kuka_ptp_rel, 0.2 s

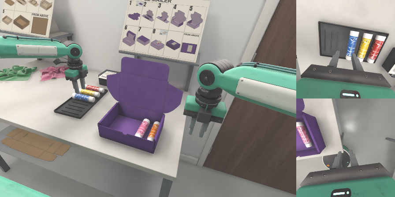R joints 129 53 -120 116 111 -83 56, 502 -271 164, 0 -1 -100, -1 -100 1, 24. L joints 111 43 -117 81 107 -81 123, 680 325 95, -1 -1 -100, 100 0 -1, 40. Torso joints 480. Base. Camera 108 -194 521, 81 20 -55, 28 -96 7

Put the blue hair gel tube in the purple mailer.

R: PTP_REL {A1 0.07, A2 0.03, A3 0.03, A4 0.01, A5 0.05, A6 -0.06, A7 -0.01}
L: PTP_REL {A1 -1.18, A2 -1.18, A3 0.00, A4 -4.15, A5 0.33, A6 -0.10, A7 2.54}
